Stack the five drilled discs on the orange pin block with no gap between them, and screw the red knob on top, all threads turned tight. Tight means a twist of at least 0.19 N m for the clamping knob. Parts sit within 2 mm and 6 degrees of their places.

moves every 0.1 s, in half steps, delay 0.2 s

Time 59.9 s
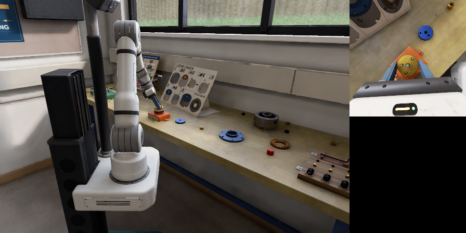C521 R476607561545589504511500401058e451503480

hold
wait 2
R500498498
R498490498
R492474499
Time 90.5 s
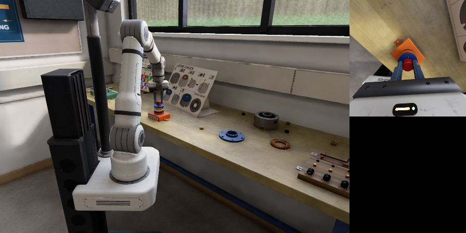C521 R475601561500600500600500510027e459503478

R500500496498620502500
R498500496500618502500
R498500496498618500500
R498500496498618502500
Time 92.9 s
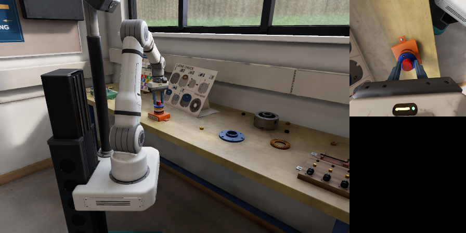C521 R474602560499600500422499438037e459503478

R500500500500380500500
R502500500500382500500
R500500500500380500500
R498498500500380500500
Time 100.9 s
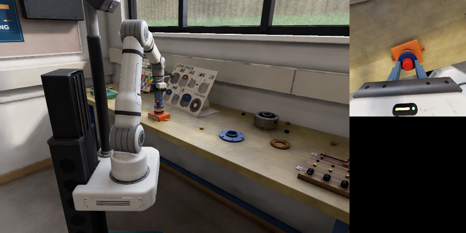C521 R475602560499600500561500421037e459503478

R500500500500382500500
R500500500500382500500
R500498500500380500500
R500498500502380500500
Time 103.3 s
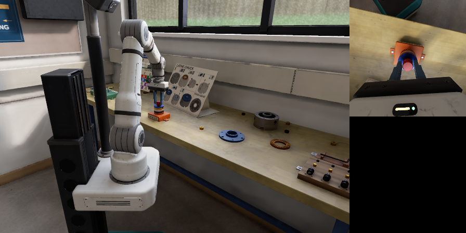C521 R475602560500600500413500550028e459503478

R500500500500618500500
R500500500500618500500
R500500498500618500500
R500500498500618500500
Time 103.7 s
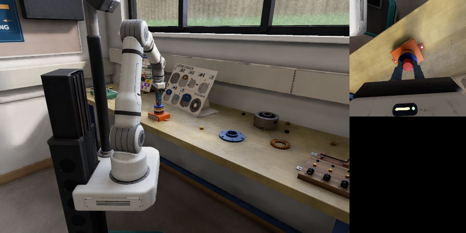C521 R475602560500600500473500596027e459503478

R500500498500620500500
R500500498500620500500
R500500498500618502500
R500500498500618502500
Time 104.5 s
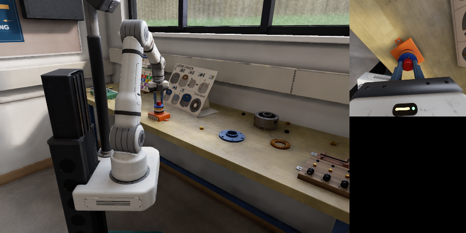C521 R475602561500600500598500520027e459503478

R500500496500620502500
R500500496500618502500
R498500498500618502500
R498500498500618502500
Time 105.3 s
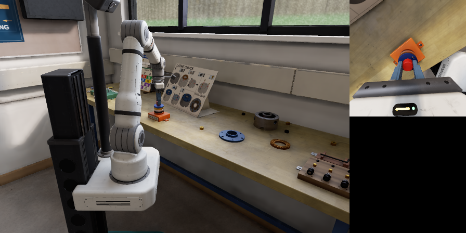C521 R475602561500600500513500401027e459503478

R498500498500618500500
R498500498500618500500
R498500500500618500500
R498500500500618500500
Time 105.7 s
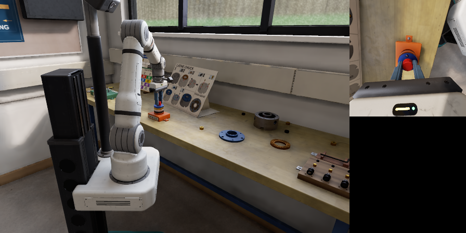C521 R475602560500600500436500423027e459503478

R498500500500612500500
R500500500500574500500
hold
hold
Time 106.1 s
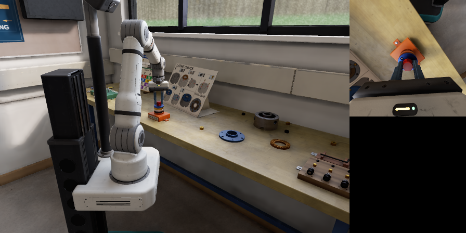C521 R475602560500600500400500491027e459503478

R500500500500500500500
hold
R500500500500498500510
R500500500500496500500
R500500500500472500500
R500500500500432500500
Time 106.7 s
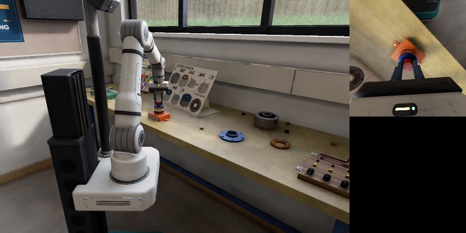C521 R475602560500600500400500496029e459503478

R500498500500400500500
R500498500500388500500
R500500500500388500500
R500500500500388500500
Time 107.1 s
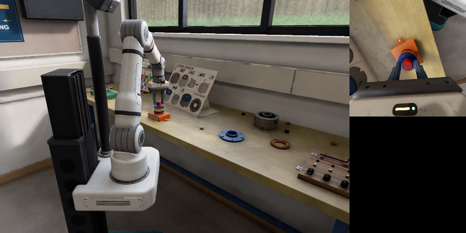C521 R475602560500600500414500449037e459503478

R500500500500388502500
R500500500500388502500
R500500500500388500500
R500500500502388500500
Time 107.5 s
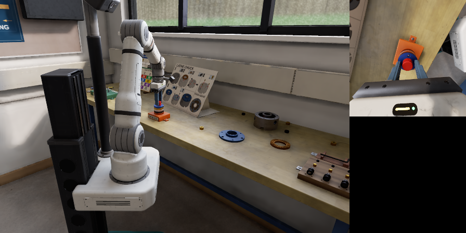C521 R475602560499600500475499403037e459503478

R500498498502388500500
R500498498500388500500
R500500500500386500500
R500502502500388500500
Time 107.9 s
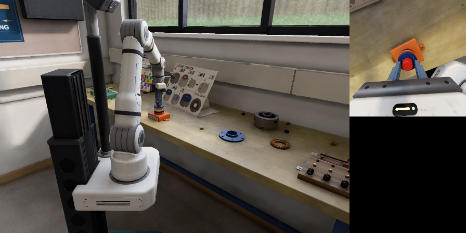C521 R475602560499600500550500413037e459503478

R500500500500388500500
R500498500500388500500
R500498500500388500500
R500500500500388500500
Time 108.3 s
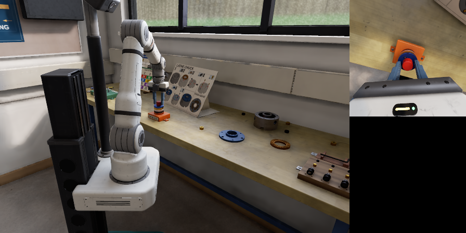C521 R475602560499600500597501474037e459503478

R500500500500388500500
R500500500500388500500
R500500500502388500500
R500500500502388500500
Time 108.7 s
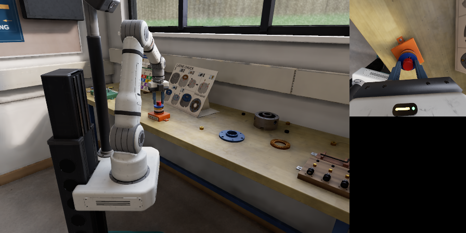C521 R475602560499600499587501549037e459503478

R500500498500388500500
R500500500500386500500
R500500500500410500500
R500498500500452500500
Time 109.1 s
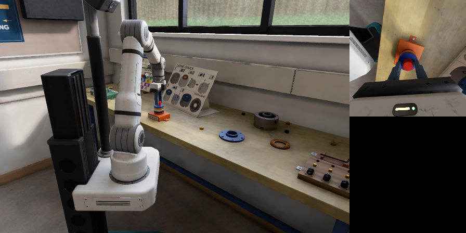C521 R475602560500600499527501596037e459503478

hold
hold
hold
R500500500500510500481
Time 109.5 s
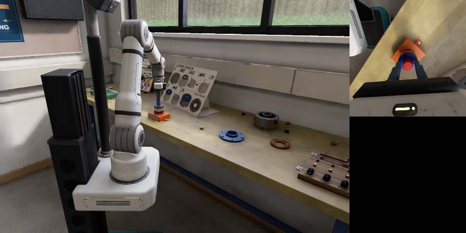C521 R475602560500600499496501600037e459503478

R500500500500522500500
R500500500500554500500
R500500500500586500500
R500500498500606500500
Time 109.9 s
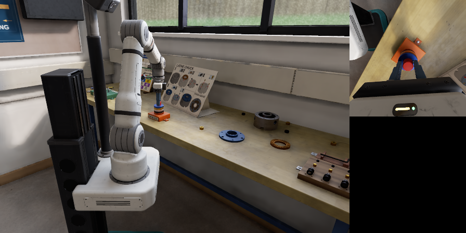C521 R475602560500600499507501600028e459503478

R500500498500608500500
R500500498500608500500
R500500498500608500500
R500500498500608500500
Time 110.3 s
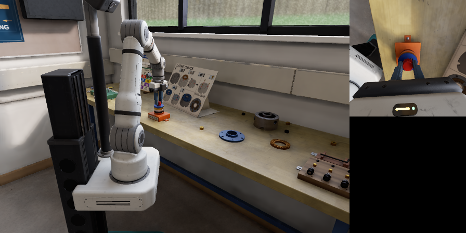C521 R475602561499600500570500571027e459503478

R500500498498608500500
R500500498498610500500
R500500498498610500500
R500500498498608500500
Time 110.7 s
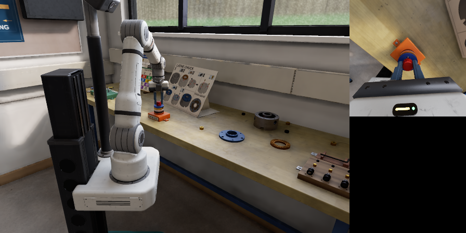C521 R475602561500600500600500504027e459503478

R500500498498608500500
R500500498498608500500
R500500498498606502500
R498500498498596502500
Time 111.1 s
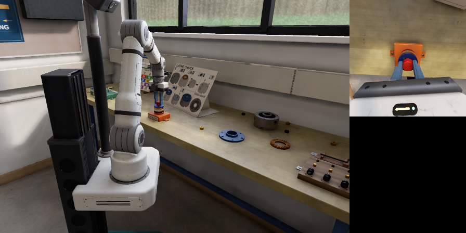C521 R475602561500600500575500434027e459503478

R498500498498586502500
R498500498500580502500
R498500498500580500500
R498500498500580500500
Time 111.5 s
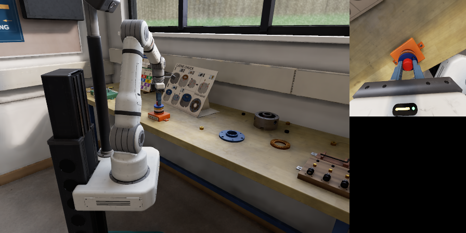C521 R475602561500600500522500402027e459503478

R498500498500576502500
R500500498500554502500
hold
R502500498500512500500
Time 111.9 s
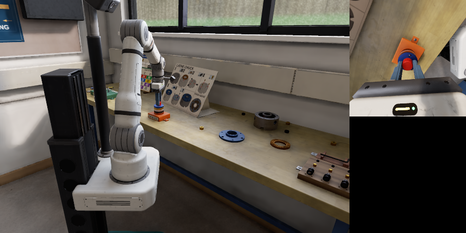C521 R474602561500600500474500403028e459503478

hold
hold
R502500498500506500517
hold
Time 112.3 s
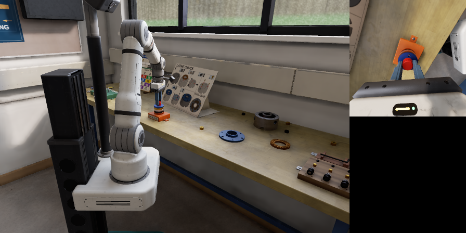C521 R474602561500600500469500405027e459503478

hold
hold
hold
hold
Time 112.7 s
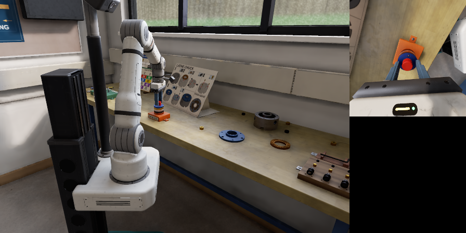C521 R475602560499600500467500405044e459503478

R500498500
R500494500
R500482500
R500466500
R500452496502488500500
R499442492508470497500
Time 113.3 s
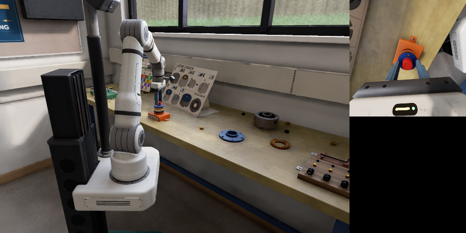C521 R475601560500600500467500406044e459503477

R496438484513452495500
R493440477517442492500
R493444469517438490500
R494448462517436488500
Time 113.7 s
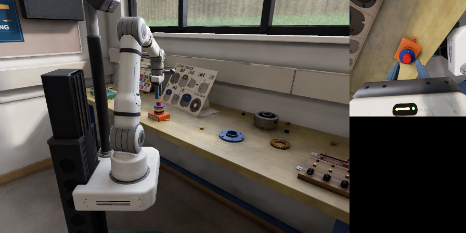C521 R474590559501600505484505401044e458500470

R491456457515438486500
R491464455513444487500
R492472459511454487500
R494480462507466491500
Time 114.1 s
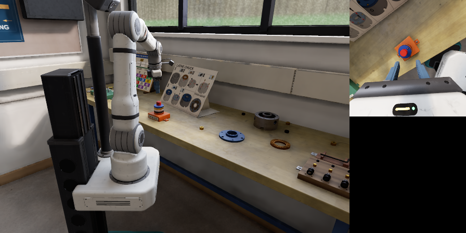C521 R473579552503598518528516406044e454497453

R495486472505478493500
R496492482
hold
hold
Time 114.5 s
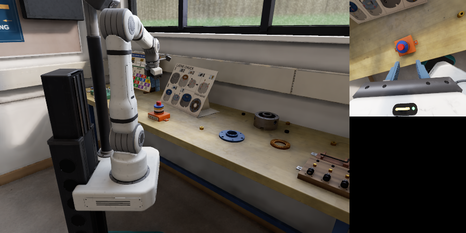C521 R472575544505597525553519417044e452496441

R500500500
hold
hold
hold
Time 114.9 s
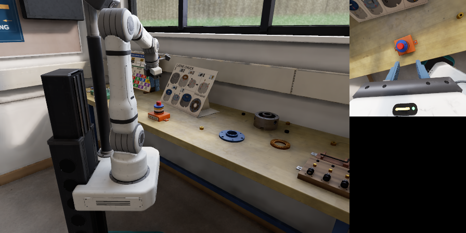C521 R471575543505597526554519418044e452496439

hold
hold
hold
hold
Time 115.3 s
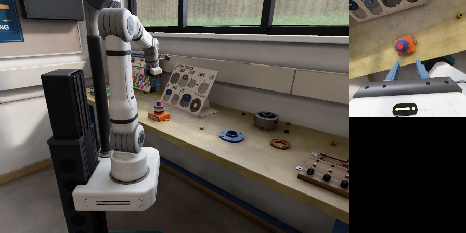C521 R471575543505597526554519418044e452496439

hold
hold
hold
hold
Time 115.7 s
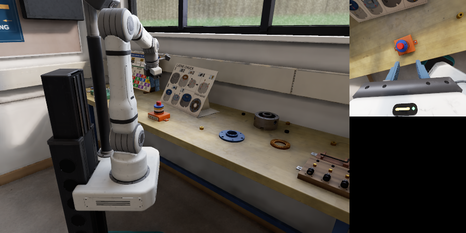C521 R471575543505597526554519418044e452496439

done
